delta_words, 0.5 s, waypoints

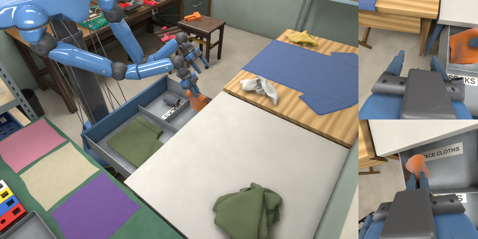R 76 883 1052, 48 86 -16, -63 21 -75, 13. L 124 841 1253, 60 71 -38, -63 12 -76, 70. Base. Camera 1047, -2 72 69, 100 3 0

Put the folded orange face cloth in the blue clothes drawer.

R right 5 down 33 near 9 tipaway 1 tipright 1 close 6 L right 0 B500500500
